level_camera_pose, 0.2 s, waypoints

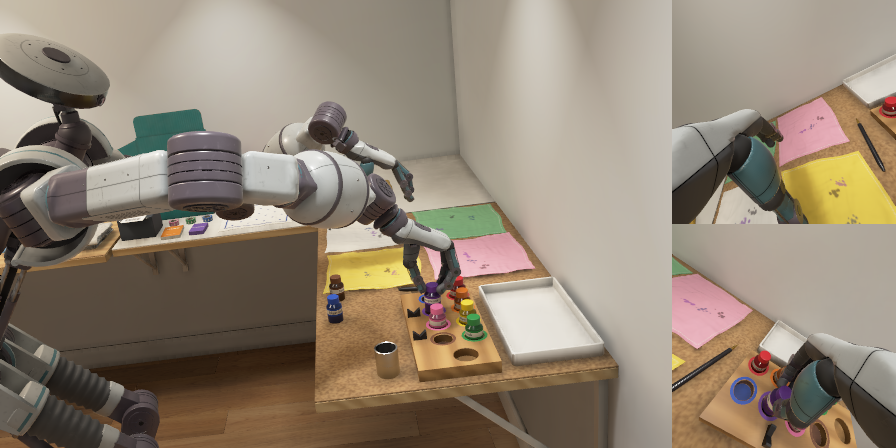R 129 668 1366, 0 100 1, 100 0 2, 18, tips 21 36 153, 30 75 155, 6 74 154. L 52 572 1698, 0 100 0, -97 0 -23, 119, tips 22 14 152, 30 -130 154, 6 -130 154. Base. Camera 759, -4 34 94, 99 13 0
R532667591500600501600500502018t500500500i500500500m500500500 L513643674500600500403500477119t500500500i500500500m500500500 B500500500

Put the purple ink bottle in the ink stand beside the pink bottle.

R532668591500600501600500502003t501511497i500492498m500497499 L513643675
